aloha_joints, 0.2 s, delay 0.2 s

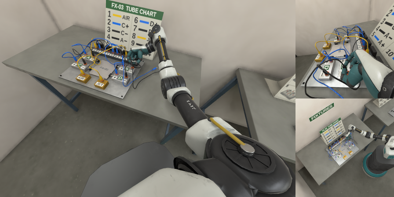R joints 68 19 55 70 -100 -7, 646 -206 75, -38 64 -67, 86 51 0, 2, tips 17 35 107, 18 58 108, 7 45 63, -10 43 56, -22 42 51. Torso joints 208. Base. Head -27 48. Camera 143 -39 486, 46 -30 -84, -44 -89 8
[1.184, 0.333, 0.957, 1.219, -1.749, -0.116, 0.02, 0.017, 0.035, 0.107, 0.018, 0.058, 0.108, 0.007, 0.045, 0.063, -0.010, 0.043, 0.056, -0.022, 0.042, 0.051, 0.208, 0.000, 0.000, 0.000, -0.469, 0.838]

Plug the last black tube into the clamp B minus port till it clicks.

[1.231, 0.341, 0.820, 1.262, -1.741, -0.159, 0.00, 0.018, 0.044, 0.102, 0.019, 0.050, 0.104, 0.007, 0.045, 0.063, -0.010, 0.043, 0.056, -0.021, 0.041, 0.051, 0.208, 0.000, 0.000, 0.000, -0.469, 0.838]
